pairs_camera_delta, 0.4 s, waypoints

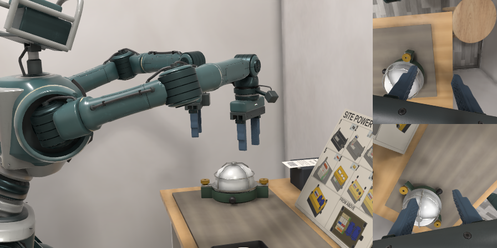R 169 52 1643, 6 98 19, -56 19 -81, 60. L 31 21 1844, 6 98 18, 15 -18 97, 60. Base. Camera 545, -5 -98 -18

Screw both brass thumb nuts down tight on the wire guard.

R: position x=+2 y=+1 z=+1 rotation rx=-0.1 ry=+0.0 rz=+0.2 | L: position x=+0 y=+1 z=+0 rotation rx=+0.1 ry=-0.1 rz=+0.1
